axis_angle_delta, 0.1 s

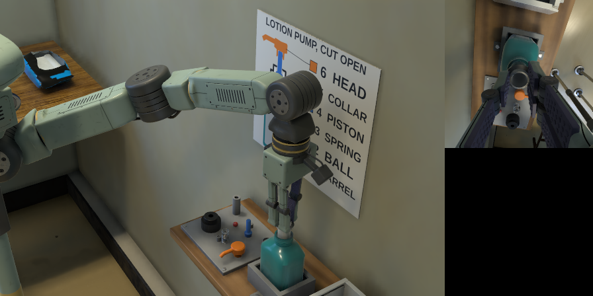R 406 -606 181, 0 0 -100, -98 17 0, 22. Camera -367 -1035 871, 68 51 -53, 60 -80 0

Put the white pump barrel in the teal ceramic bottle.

position: 0.1 0.1 -1.7; rotation: -0.15 0.91 0.39 0.2; gripper: 1.6
